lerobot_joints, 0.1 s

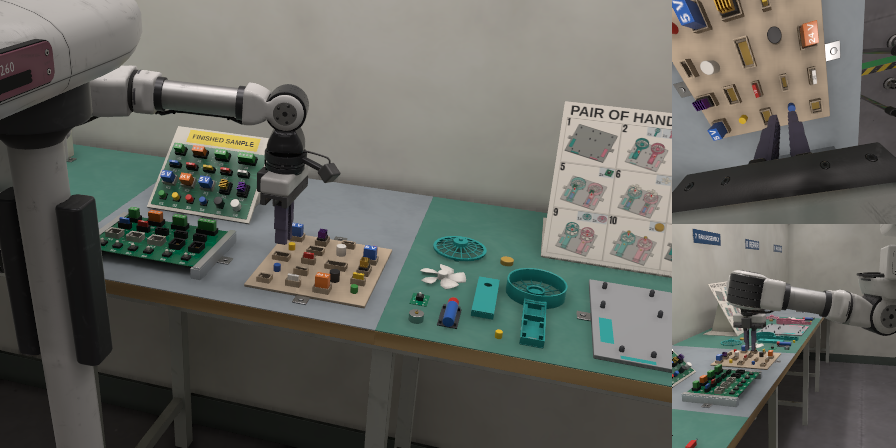R joints -27 101 90 107 79 87 13, 671 -214 871, -1 1 -100, -100 4 1, 13. Torso joints 561. Camera -449 -550 1427, 89 19 -41, 23 -97 5
{"j1.pos": -27.3, "j2.pos": 100.8, "j3.pos": 90.2, "j4.pos": 106.7, "j5.pos": 79.4, "j6.pos": 87.2, "j7.pos": 13.3, "grip.pos": 12, "t1.pos": 561.0}

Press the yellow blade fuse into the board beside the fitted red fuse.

{"j1.pos": -19.2, "j2.pos": 100.6, "j3.pos": 90.9, "j4.pos": 102.2, "j5.pos": 79.6, "j6.pos": 87.1, "j7.pos": 9.8, "grip.pos": 12, "t1.pos": 561.2}
